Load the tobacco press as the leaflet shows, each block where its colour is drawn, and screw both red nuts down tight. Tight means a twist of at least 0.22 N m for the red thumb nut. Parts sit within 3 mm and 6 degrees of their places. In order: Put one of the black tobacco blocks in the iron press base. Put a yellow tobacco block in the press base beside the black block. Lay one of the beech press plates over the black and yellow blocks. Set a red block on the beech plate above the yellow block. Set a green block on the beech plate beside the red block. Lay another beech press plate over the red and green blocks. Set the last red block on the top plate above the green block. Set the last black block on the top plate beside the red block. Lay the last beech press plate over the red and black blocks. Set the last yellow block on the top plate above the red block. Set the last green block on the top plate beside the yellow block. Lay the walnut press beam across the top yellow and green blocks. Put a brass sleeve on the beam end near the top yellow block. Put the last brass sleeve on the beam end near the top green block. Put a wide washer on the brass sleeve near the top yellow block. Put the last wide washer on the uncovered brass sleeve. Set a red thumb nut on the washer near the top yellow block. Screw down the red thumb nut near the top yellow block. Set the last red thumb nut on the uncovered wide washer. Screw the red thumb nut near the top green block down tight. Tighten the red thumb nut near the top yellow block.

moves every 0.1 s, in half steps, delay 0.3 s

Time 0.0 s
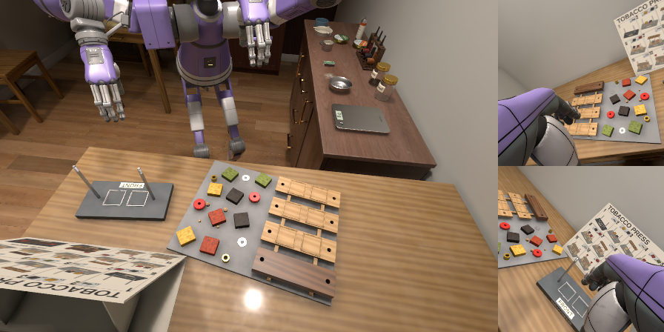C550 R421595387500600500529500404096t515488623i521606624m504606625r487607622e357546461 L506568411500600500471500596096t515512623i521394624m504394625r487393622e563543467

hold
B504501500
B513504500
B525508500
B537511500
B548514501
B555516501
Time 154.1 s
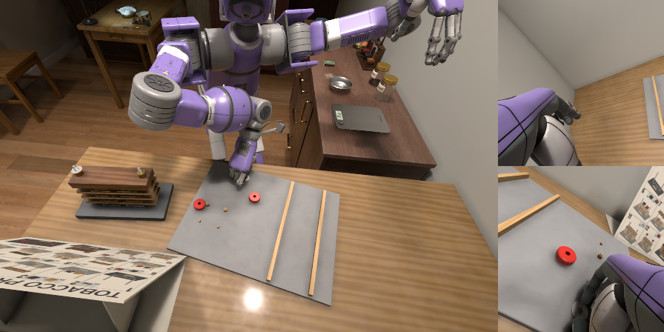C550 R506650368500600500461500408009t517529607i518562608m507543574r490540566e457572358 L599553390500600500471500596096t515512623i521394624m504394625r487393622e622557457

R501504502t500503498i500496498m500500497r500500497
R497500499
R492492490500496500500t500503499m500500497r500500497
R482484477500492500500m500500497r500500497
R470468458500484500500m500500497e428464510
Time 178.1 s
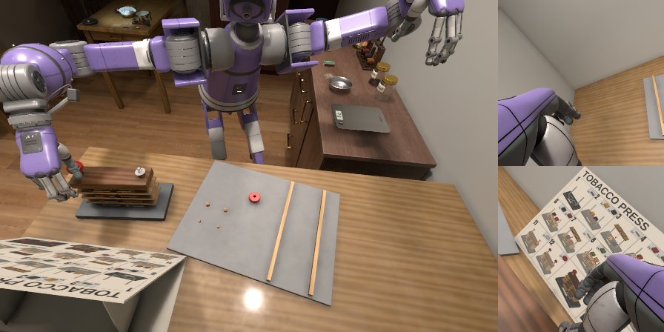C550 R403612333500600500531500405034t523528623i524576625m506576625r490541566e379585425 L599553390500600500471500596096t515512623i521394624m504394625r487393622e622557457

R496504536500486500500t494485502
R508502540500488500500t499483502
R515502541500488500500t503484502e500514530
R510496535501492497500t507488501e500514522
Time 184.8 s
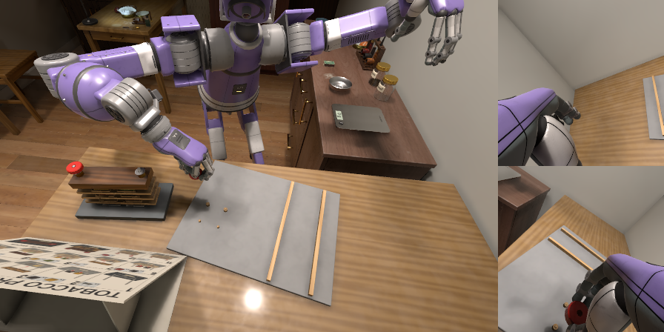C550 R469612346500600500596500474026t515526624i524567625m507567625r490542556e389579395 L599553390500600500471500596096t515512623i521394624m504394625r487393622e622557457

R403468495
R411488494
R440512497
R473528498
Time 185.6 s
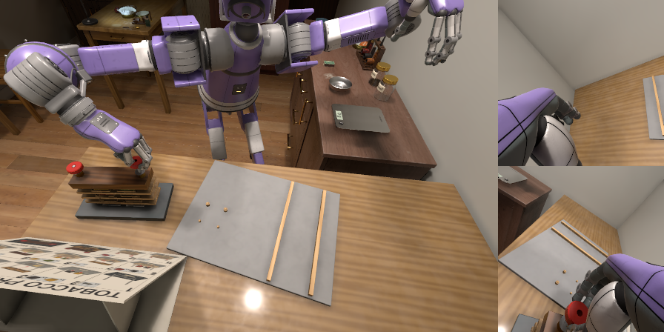C550 R440605345500600500596500474026t515526624i524567625m507567625r490542556e383580409 L599553390500600500471500596096t515512623i521394624m504394625r487393622e622557457

hold
R500502500
R499504498501500497500
R499506498
R500506500
R500506500
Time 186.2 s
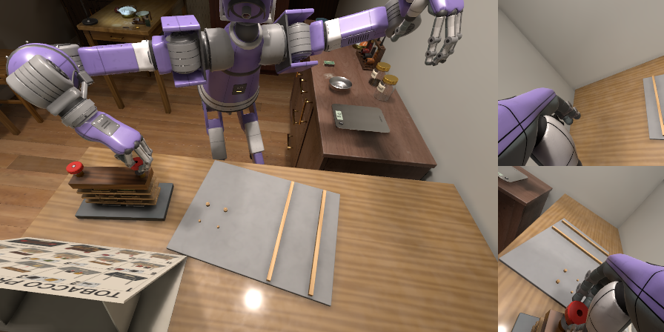C550 R440606345500600500596500474026t515526624i524567625m507567625r490542556e382580409 L599553390500600500471500596096t515512623i521394624m504394625r487393622e622557457

R500508500
R500508500
R498506501
R500506500
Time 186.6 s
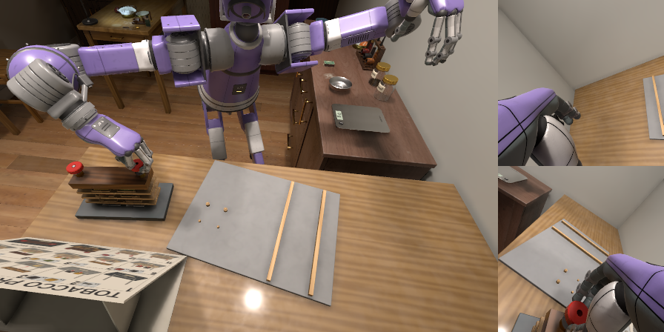C550 R440607345501600501596499473026t515526624i524567625m507567625r490542556e382580409 L599553390500600500471500596096t515512623i521394624m504394625r487393622e622557457

R500508500
R500508500
R500508500
R500508500
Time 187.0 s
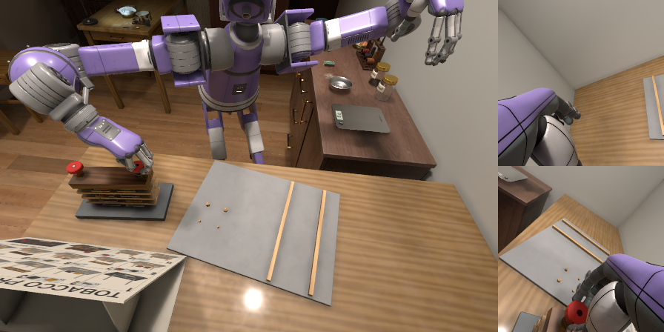C550 R440609345501600501596499473026t515526624i524567625m507567625r490542556e382580410 L599553390500600500471500596096t515512623i521394624m504394625r487393622e622557457

R500506500
hold
hold
R500504500501542502500
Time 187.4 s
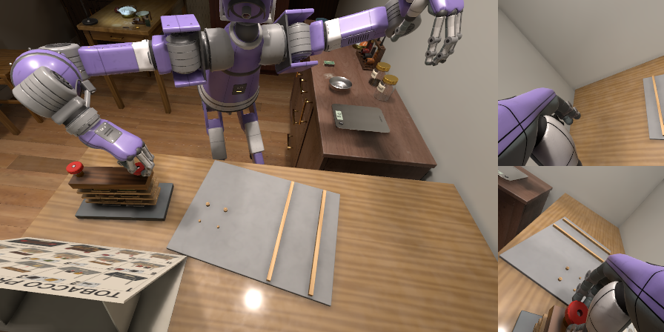C550 R440610345501600501596499473026t515526624i524567625m507567625r490542556e382581410 L599553390500600500471500596096t515512623i521394624m504394625r487393622e622557457

R500504500501584502500
R499504503500600500500
R498504501500602500500
R500504500502604499500e496502510
R500504500500604500500
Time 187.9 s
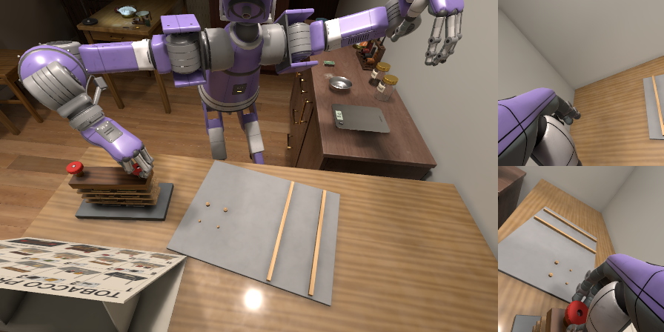C550 R440611345500600501585500447026t515526624i524567625m507567625r490542556e381581415 L599553390500600500471500596096t515512623i521394624m504394625r487393622e622557457

R500504500500602500500
R500504500500606500500
R500504500501606502500t503515497i498492498m499493498r500501500
R500502500501594502500
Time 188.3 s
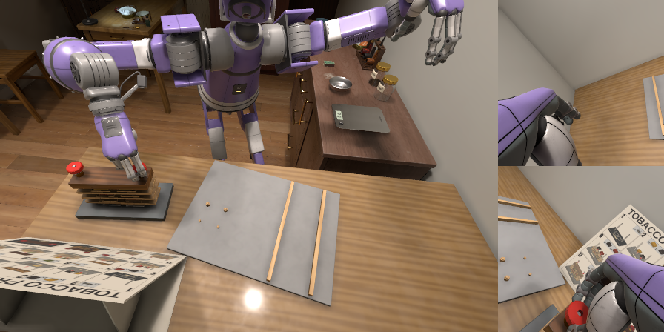C550 R440611345501600501526501404026t514526624i524567625m507567625r490542556e380580418 L599553390500600500471500596096t515512623i521394624m504394625r487393622e622557457

R500502500501562502500
hold
R498502501500506500500
hold
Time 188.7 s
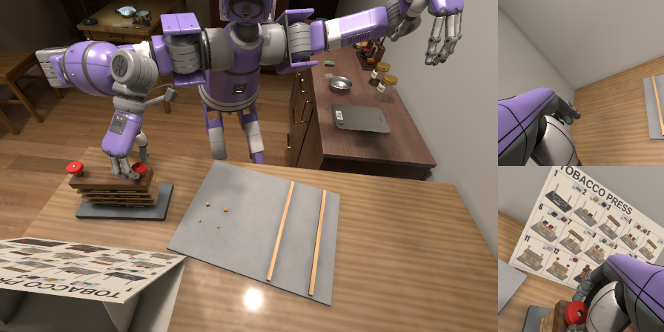C550 R440610345501600500455501411026t515526624i524567625m506567625r490543556e386580401 L599553390500600500471500596096t515512623i521394624m504394625r487393622e622557457

hold
Rt502511498i499494499m500495499
Rt501504500i500498500m500498500
Rt500499500i500501500m500501500
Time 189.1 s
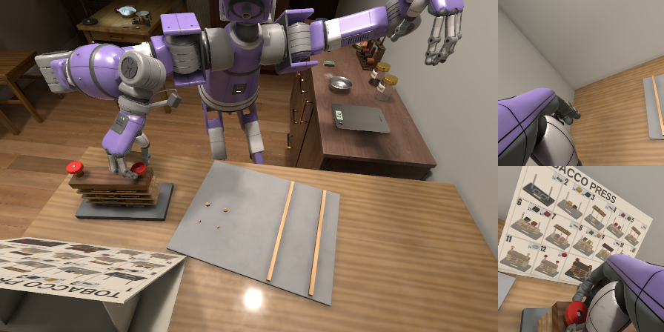C550 R440610345501600500445500416026t515526625i524567625m506567625r490543556e387580398 L599553390500600500471500596096t515512623i521394624m504394625r487393622e622557457

R500504500t500499500i500501500m500501500
Rt500498500i500502500m500502500
Rt500498500i500502500m500503500
Rt500494500i500506500m500506500r500499502
Rt500494500i500507500m500507500r500499505
Ri500505500r500497507
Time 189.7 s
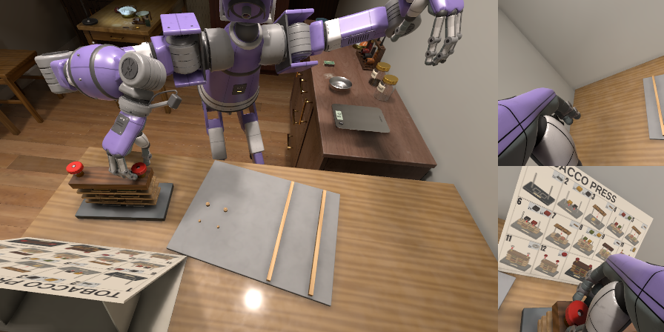C550 R440611345501600500445500416031t515523625i524569626m506569625r490543556e387580398 L599553390500600500471500596096t515512623i521394624m504394625r487393622e622557457

Rr500498507
hold
Rr500500503
R500500496500498500500
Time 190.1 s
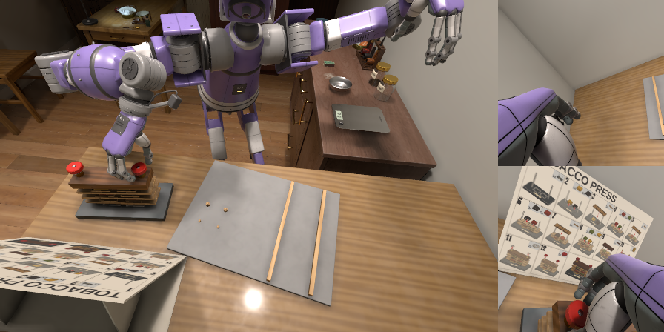C550 R440611345501600500445500416043t515517625i524576626m506576625r490541562e387580398 L599553390500600500471500596096t515512623i521394624m504394625r487393622e622557457

R506502478501492502500
R511502459501486502500
R505504455500482500500
R492506460498480501500t500502499
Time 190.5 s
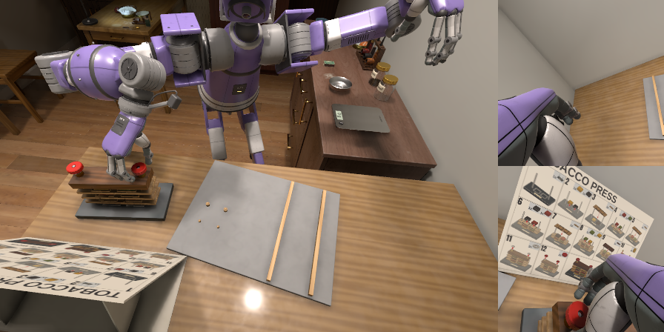C550 R440611343500600500447500415044t515517625i524576626m506576625r490540566e388580397 L599553391500600500471500596096t515512623i521394624m504394625r487393622e622557457

R481504469498480501500t499505499
R476502478500482500500t497508499
R471502488500482500500t494508499
R472502501500480500500t493505499m501500500
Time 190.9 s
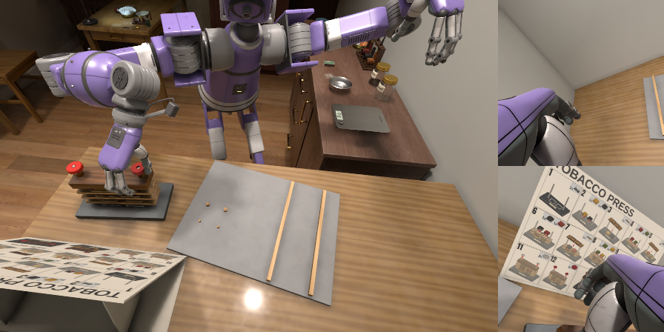C550 R441612335500600500460500409049t520512625i524576626m506576625r490540566e388581397 L599553391500600500471500596096t515512623i521394624m504394625r487393622e622557457

R476502514499480498500
R481502523499480498500t493497500
R493504531500480500500t495494501
R505502533500480500500t497491501
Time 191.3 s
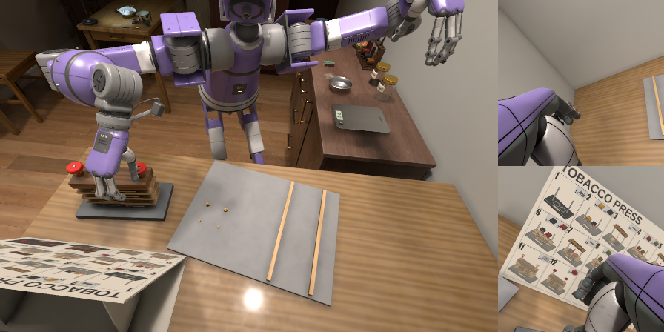C550 R436612333500600501471500404037t517524623i524576626m506576625r490540566e386580402 L599553390500600500471500596096t515512623i521394624m504394625r487393622e622557457

R519500529500480500500t500491501
R529502523500480500500t502491501
R536502513500480500500t504493501
R538500502500482500500t508495501
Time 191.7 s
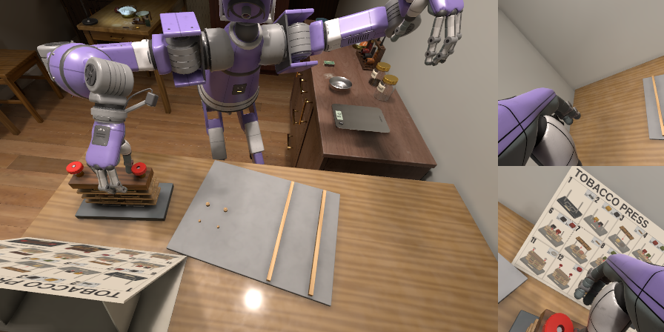C550 R435612339500600500486500401040t509521623i524576626m507576625r490540566e382580411 L598553390500600500471500596096t515512623i521394624m504394625r487393622e622557457

R537500489499482498500t510499501
R532500478499482498500t510504501
R519498473500482500500t508508501
R509498468500482500500t505511500
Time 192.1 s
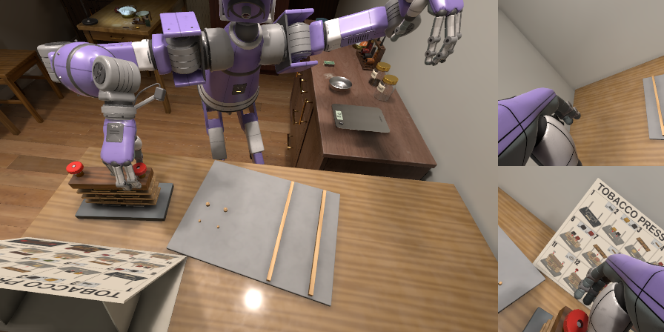C550 R442612341500600500499500400052t509509624i524576626m507576625r490540566e382580410 L598553391500600500471500596096t515512623i521394624m504394625r487393622e622557457

R496500469499482498500t501512500
R485500474500480500500t497512499
R474500485498482501500t495510499
R471502497498482501500t493505499
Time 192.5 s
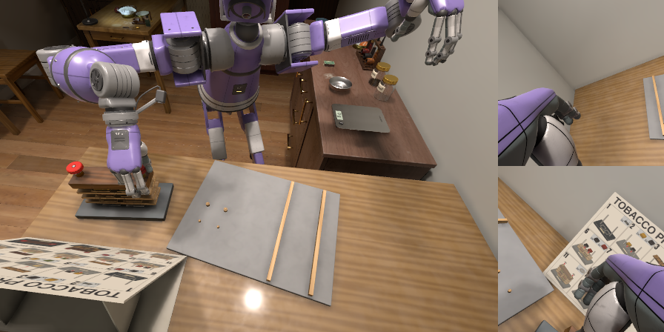C550 R445612335500600501513501401050t522511625i524576626m507576625r490540566e384580406 L599553391500600500471500596096t515512623i521394624m504394625r487393622e622557457

R472502510500480500500t491499500
R476504521500480500500t489493501
R486504529500480500500t489488501e487504536
R498504538502480499500t493485502e489504531
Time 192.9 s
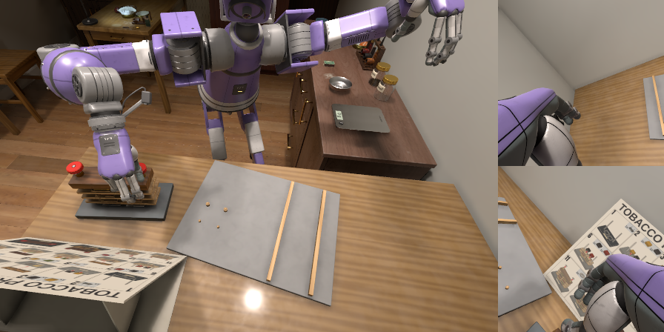C550 R441612333500600500529500404031t521530622i524576626m507576625r490540566e382580409 L599553390500600500471500596096t515512623i521394624m504394625r487393622e622557457

R513502536502480499500t498483502e493504520
R523502529500482500500t503486501
R533502521500482500500t507490501
R537500511500482500500t510495501
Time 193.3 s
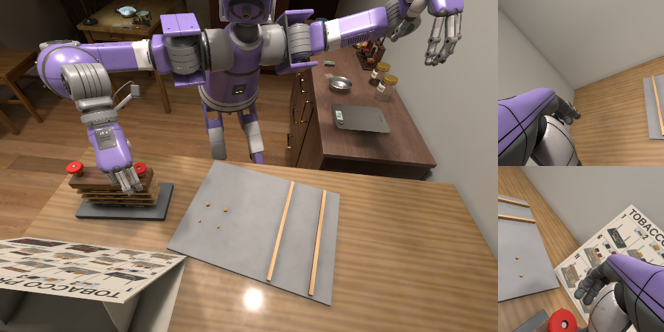C550 R439612339500600500541500409038t507523623i524576626m507576625r490540566e381580415 L598553390500600500471500596096t515512623i521394624m504394625r487393622e622558456

R536500498500480500500t511501501
R534500488501480497500t510506501
R523500477499482498500t508511501
R515500472500482500500t504515500
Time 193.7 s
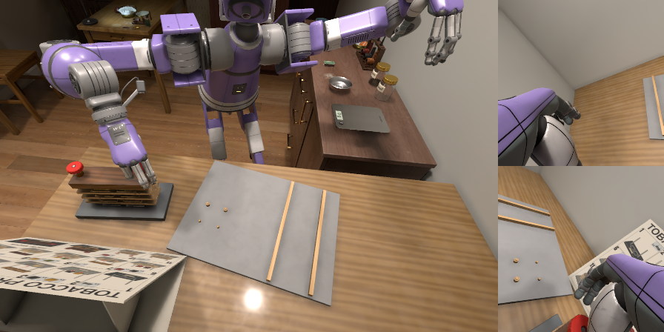C550 R445612342499600500553500415056t510505624i524576626m507576625r490540566e381580415 L598553391500600500471500596096t515512623i521394624m504394625r487393622e622557457

R501500471500482500500t499516500
R489500472500480500500t496516499
R475502482500480500500t491511499
R469504493500480500500t488504499
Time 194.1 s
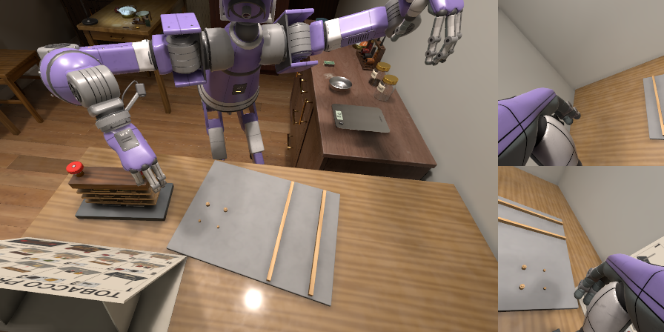C550 R450612338500600500564500424051t524510625i524576626m507576625r490540566e383580409 L599553391500600500471500596096t515512623i521394624m504394625r487393622e622557457

R468504507500480500500t489497500
R471504519500480500500t489491501
R477504529500480500500t492485502
R489506537501482502500t496481503
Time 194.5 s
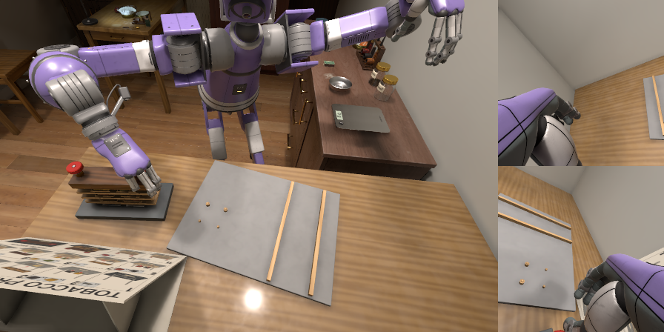C550 R446612336500600500576500435028t518533622i524576626m507576625r490540566e383580408 L599553390500600500471500596096t515512623i521394624m504394625r487393622e622557457

R503506540501482502500t502479503
R515504537502480499500t506483502
R526502531502480499500t511490502
R533502521502482499500t514497502
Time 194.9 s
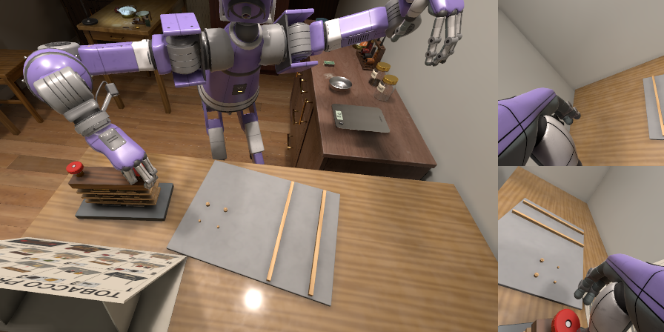C550 R443612340499600499583500444038t504523622i524576626m507576625r490540566e382580411 L598553390500600500471500596096t515512623i521394624m504394625r487393622e622557457

R535502505502482499500t512504501
R532500493500480500500t508508501
R524500484500480500500t504511500
R514500477500482500500t499514500
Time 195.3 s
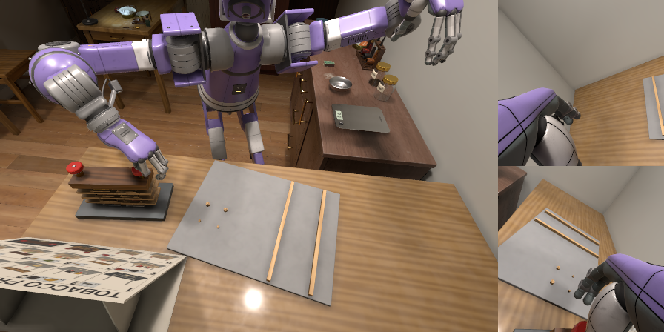C550 R448613346500600500590500457057t514504624i524576626m507576625r490540566e382580412 L598553391500600500471500596096t515512623i521394624m504394625r487393622e622557457

R502500473500482500500t497510499
R491500473500482500500t494510499
R478502479500480500500
R469504489500480500500t489499501
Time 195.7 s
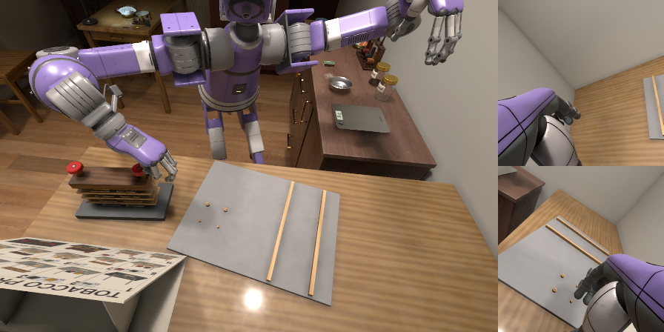C550 R452613343500600500595500470048t526513625i524576626m507576625r490540566e384581404 L599553391500600500471500596096t515512623i521394624m504394625r487393622e622557457

R466504501500480500500t487492502
R462504513500480500500t485486502
R462506524500480500500t488480502
R465506532501482502500t494475503
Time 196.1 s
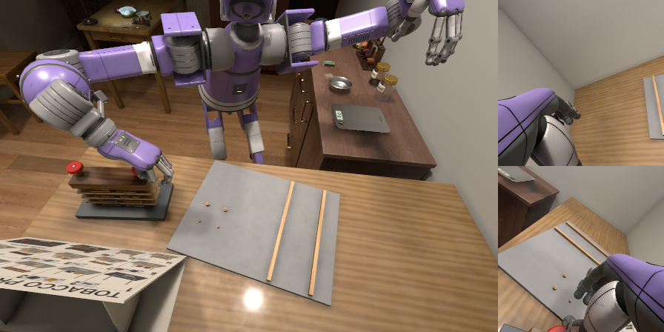C550 R449612340500600500599500484028t522533622i524576626m507576625r490540566e386581400 L599553390500600500471500596096t515512623i521394624m504394625r487393622e623557457

R466502527503488501500t500472503
R470496517t506478502
R484494504500500500500t509495501
Rt509506501
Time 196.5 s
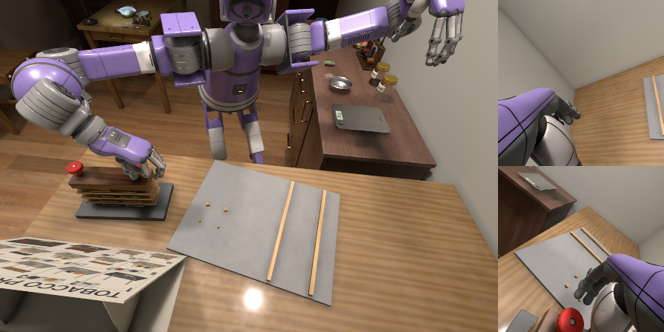C550 R443612344500600500600500497041t501520623i524576626m507576625r490540566e385581403 L599553390500600500471500596096t515512623i521394624m504394625r487393622e622557457

Rt507510501
Rt503508500
R500498500t501502500i500497500m500497500
Rt501505500i500494500m500495500
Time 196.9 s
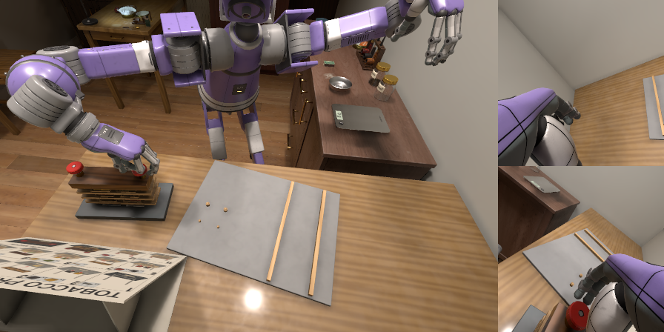C550 R440612345500600500600500498048t514513625i524576626m507576625r490540566e384580405 L599553390500600500471500596096t515512623i521394624m504394625r487393622e622557457

R499498498t501505500m500495500
Rt500505500i500494500m500495500
R500498500t500506500i500494500m500495500
Rt500505500i500494500m500495500
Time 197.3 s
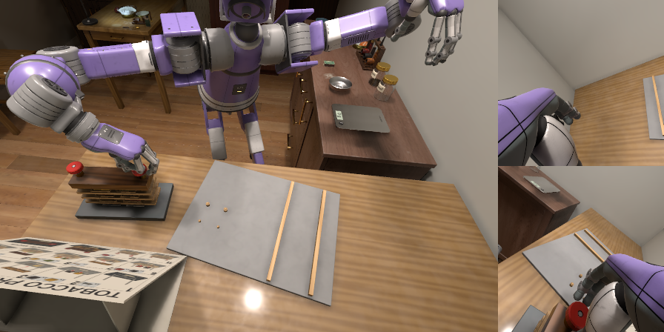C550 R440611345500600500600500498037t515519625i524571626m507572625r490540566e384580405 L599553390500600500471500596096t515512623i521394624m504394625r487393622e622557457

Rt500506500i500499500m500495500
Rt500507499i499495499m499496499
Rt502522494i498488497m499490496r500500498
Rt504535486i497481493m499484492r500500497
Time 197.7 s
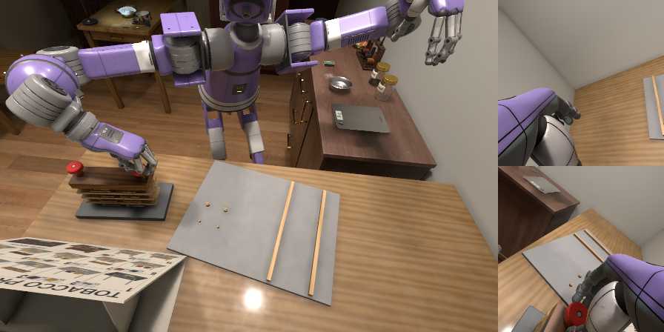C550 R440611345500600500600500498028t515524625i524567626m506567626r490540566e384580405 L599553390500600500471500596096t515512623i521394624m504394625r487393622e622557457

R498500501500506500500t504539483i497479492m499481491
R500500500500540500500t504539483i497477492m499480491r500500497
R500500500500576500500r500500497
R497500499500592500500i497478492e478500563
R497500499500594500500t506538483r500500497
R497500499500596500500
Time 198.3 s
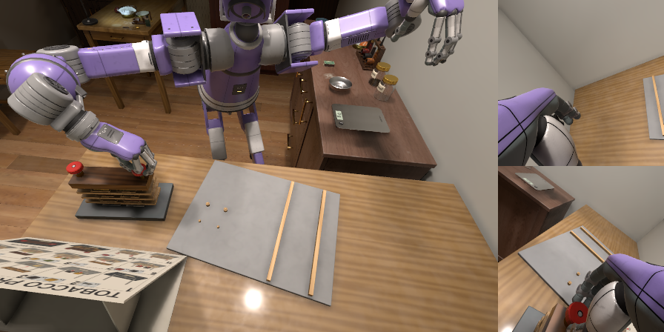C550 R440611345500600500598500478025t514526624i524565625m505567625r490541562e382580412 L599553390500600500471500596096t515512623i521394624m504394625r487393622e622557457

R497500499500596500500
R497500499498596501500t509538483r500501498e498500501
R497500499498596501500
R497500499500598500500
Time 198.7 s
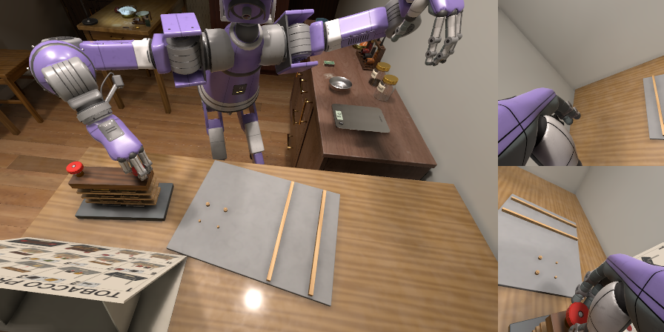C550 R440611345500600501567501426025t512527624i525565626m505567625r490541559e380580419 L599553390500600500471500596096t515512623i521394624m504394625r487393622e622558456

R497500499501596502500m500479491r500501499
R497500499501596502500
R498500501500590500500
R496500502500558500500
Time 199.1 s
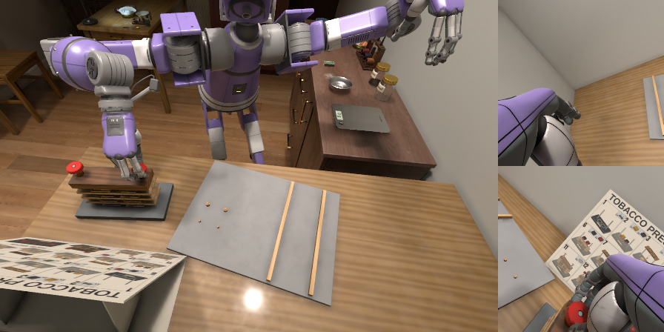C550 R440611345500600500494500400024t512527624i525565626m505567625r490542557e382579410 L599553390500600500471500596096t515512623i521394624m504394625r487393622e622557457

R496500502501522502500
Rt510538483r500501499
hold
Rt507530489i496483494m500485493
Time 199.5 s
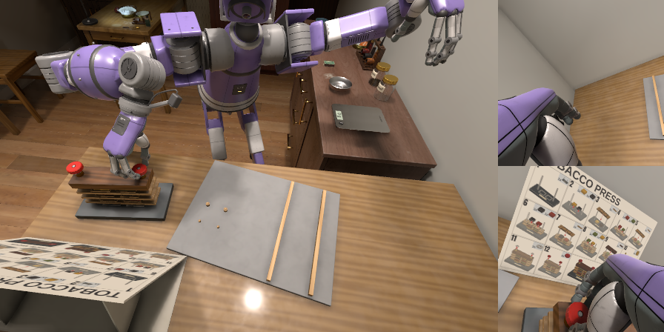C550 R440611345500600500446500416024t513526624i525565626m505566625r490542556e387581398 L599553390500600500471500596096t515512623i521394624m504394625r487393622e622557457

R498498501t501511497i499494498m500495498r500499501
Rt498500500i500501500m500501500r500499501
Rt499499500m500502500
Rt499499500i500502500m500502500
